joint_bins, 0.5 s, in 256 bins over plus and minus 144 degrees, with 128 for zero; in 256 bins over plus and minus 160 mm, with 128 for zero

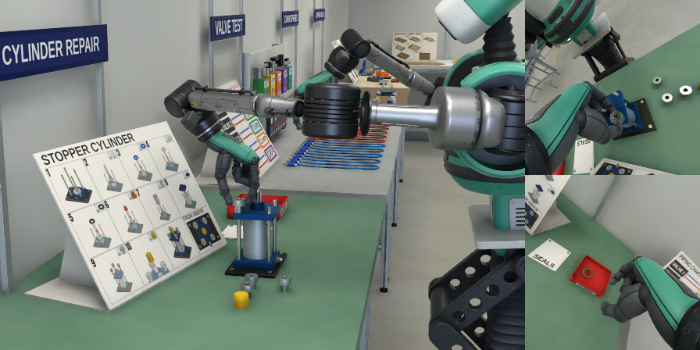R joints 46 74 -18 128 69 -90 42, 444 -291 230, 0 0 -100, 100 -1 0, 22, tips 15 22 124, 15 73 126, 7 44 74, -10 40 66, -21 39 59. L joints 100 16 -97 46 123 -115 -133, 522 126 145, 0 0 -100, 98 21 0, 11, tips 16 -29 124, 15 -64 125, 7 -46 63, -10 -43 56, -22 -42 51. Torso joints 268. Base. Camera 178 1563 525, 20 -96 -22, -98 -20 0

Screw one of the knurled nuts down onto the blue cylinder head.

128 128 128 128 128 128 128 58 128 128 128 128 128 128 128 128 128 128 128 128 128 128 128 128 128 128 128 128 128 128 50 128 134 129 128 121 129 128 129 133 128 129 131 128 130 131 128 128 128 128
